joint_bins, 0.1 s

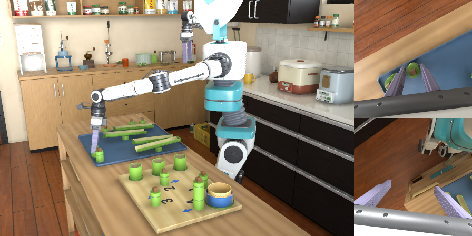R joints 145 63 -106 121 -51 106 -120, 299 -270 374, 0 0 -100, 0 100 0, 128. L joints 80 47 -96 55 -93 67 29, 602 454 42, 16 6 -99, 34 -94 0, 42. Torso joints 387. Base. Camera -137 1858 656, 22 -93 -29, -97 -23 -1

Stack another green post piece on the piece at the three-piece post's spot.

128 128 128 128 128 128 128 255 127 128 128 127 128 127 128 54 128 128 128 128
